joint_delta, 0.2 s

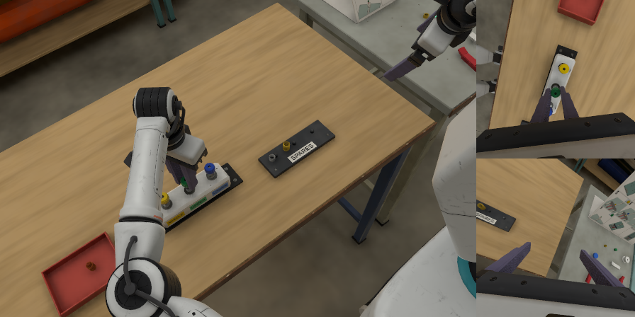R joints 70 70 -40 119 -107 107 22, 466 -388 202, 44 -15 -88, 20 -94 26, 128. L joints 91 23 -81 64 -94 99 156, 582 166 97, 0 0 -100, 90 43 0, 24. Torso joints 329. Base. Camera 126 289 860, 47 -27 -84, -61 -79 -9

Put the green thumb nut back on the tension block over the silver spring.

R500500500501499500500500 L496501497501499494390477
